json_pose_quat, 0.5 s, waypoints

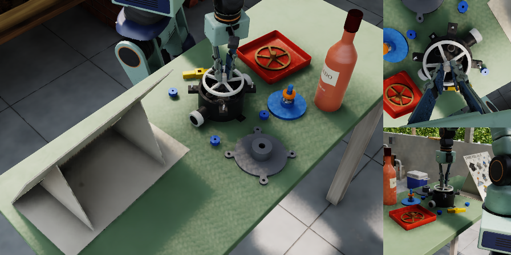R 339 -330 127, 0 -1 -100, -72 -70 0, 17. Camera 590 -1219 992, -23 60 -77, 93 36 0
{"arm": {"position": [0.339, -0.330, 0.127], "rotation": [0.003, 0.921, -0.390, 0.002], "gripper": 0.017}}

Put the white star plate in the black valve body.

{"arm": {"position": [0.337, -0.331, 0.112], "rotation": [0.005, 0.920, -0.391, 0.004], "gripper": 0.011}}
